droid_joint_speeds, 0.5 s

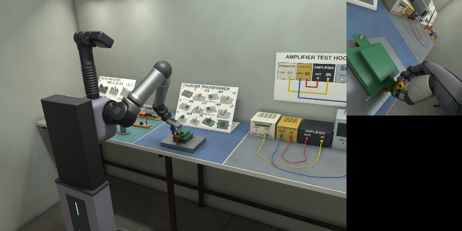R joints 138 24 17 124 -90 -64 154, 413 -232 85, 0 1 -100, 17 -99 -1, 17, tips 11 24 104, 21 52 105, 6 54 105, -9 36 47. Torso joints 752. Base. Camera -867 -1020 766, 79 50 -35, 51 -86 -6

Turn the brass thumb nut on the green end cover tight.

[-0.22, -0.19, -0.22, -0.79, 1.48, -0.30, 0.57, 0.98, 0.001, -0.004, 0.002, 0.000, 0.003, 0.000, 0.000, 0.003, 0.001, 0.000, 0.000, 0.000, -0.001, 0.000, 0.000, 0.000]
